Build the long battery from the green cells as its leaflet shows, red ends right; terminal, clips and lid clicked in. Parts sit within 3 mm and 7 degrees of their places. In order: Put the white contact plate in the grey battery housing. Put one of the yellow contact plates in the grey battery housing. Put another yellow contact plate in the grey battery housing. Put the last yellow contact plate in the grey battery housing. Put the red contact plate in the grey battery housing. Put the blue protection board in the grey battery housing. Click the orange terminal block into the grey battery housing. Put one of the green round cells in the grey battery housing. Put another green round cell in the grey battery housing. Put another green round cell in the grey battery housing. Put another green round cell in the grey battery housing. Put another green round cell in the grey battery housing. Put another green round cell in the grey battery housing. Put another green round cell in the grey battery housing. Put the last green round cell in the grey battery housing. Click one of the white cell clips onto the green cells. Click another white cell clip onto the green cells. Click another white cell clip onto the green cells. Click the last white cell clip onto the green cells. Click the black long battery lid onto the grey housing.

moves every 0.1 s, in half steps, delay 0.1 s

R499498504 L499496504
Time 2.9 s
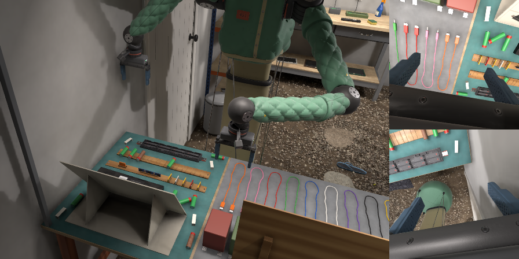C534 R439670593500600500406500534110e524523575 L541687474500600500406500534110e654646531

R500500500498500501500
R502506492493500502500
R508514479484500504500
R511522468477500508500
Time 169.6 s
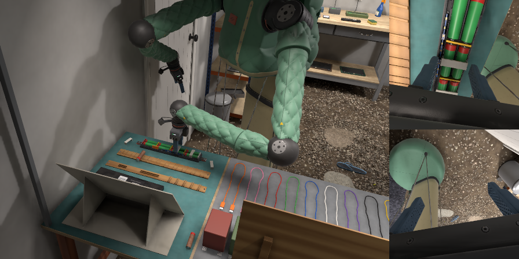C534 R490731701524596515465494593110e450611592 L491742563500600500534500594053e589677484

L501496502500500500471
hold
hold
hold
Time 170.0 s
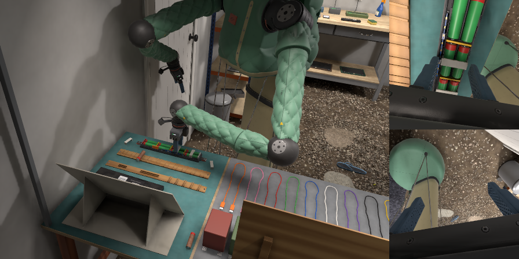C534 R490731701524596515465494593110e450611592 L491742563500600500534500594041e589677484

hold
hold
L501500502
L501504502
L501506502
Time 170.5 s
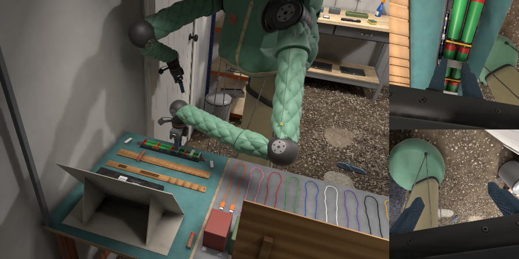C534 R490731701524596515465494593110e450611592 L491742563500600500534500594024e589677484

L501506502
L499504502
L499504502
hold
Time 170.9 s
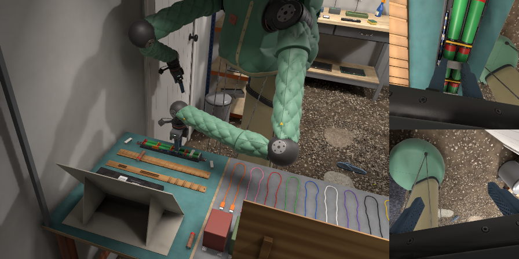C534 R490731701524596515465494593110e450611592 L491743563500600500534500594024e589677485

hold
L501510502
L501518502
L501522502
L501524502
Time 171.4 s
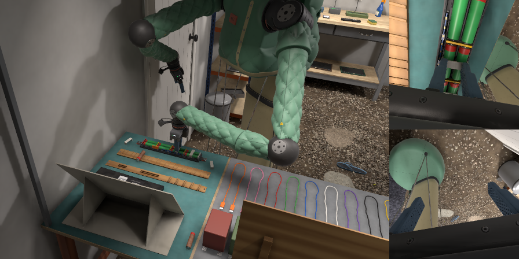C534 R490731701524596515465494593110e450611592 L491743563500600500534500594024e589677485

hold
hold
L501514502
L501504502
L501502502
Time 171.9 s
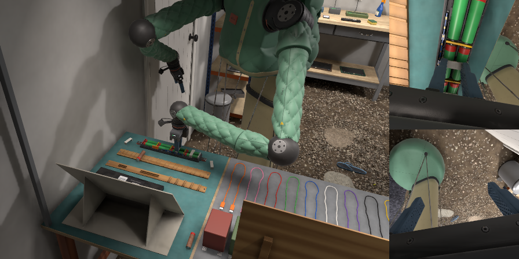C534 R490731701524596515465495593110e450611592 L491743563500600500534500594024e589677485

hold
hold
hold
L501488502500500500536
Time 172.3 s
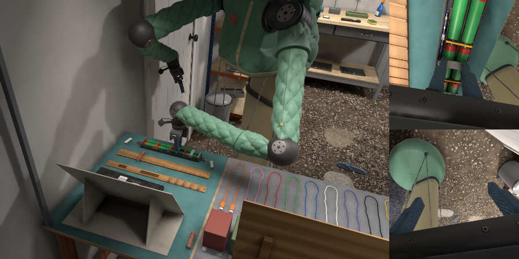C534 R490731701524596515465494593110e450611592 L491743563500600500534500594024e589678485

L504474499500498500500
L524466488500492500500
L552470474500486500500
L584482456500480500500e584466464
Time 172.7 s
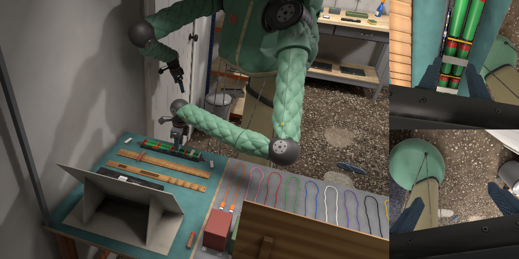C534 R490731701524596515465495593110e450611592 L493739562500600500532499595053e591676483

L603494444499474502500e605456461
L616500435498470499500
L611502440500470500500
L596502449500474500500
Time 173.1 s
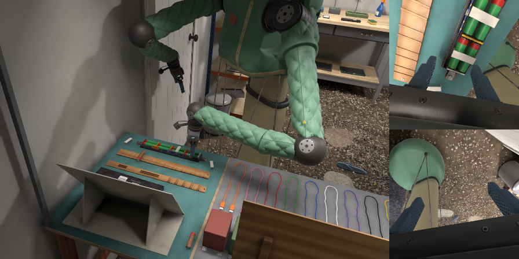C534 R490730701524596515465494593110e450611592 L513737551500600500515500599060e612668476

L577502458498480499500
L555502471498486499500
L534500482500490500500
L516498494
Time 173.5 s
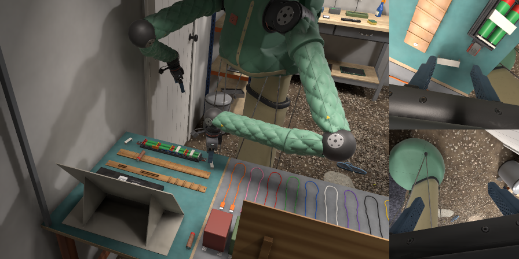C534 R490731702524596515465494593110e450611593 L529738541499600500500500600060e631658472

L506498500
hold
hold
hold
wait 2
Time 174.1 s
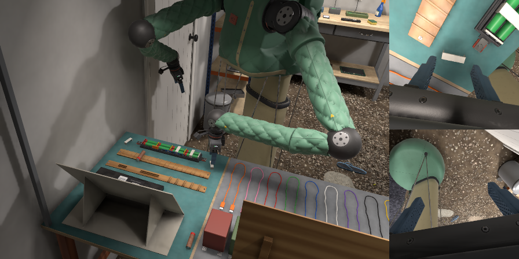C534 R490731701524596515465494593110e450611592 L531738540499600500497500600060e633656472

L501500504
hold
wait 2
L501514498
L501532498
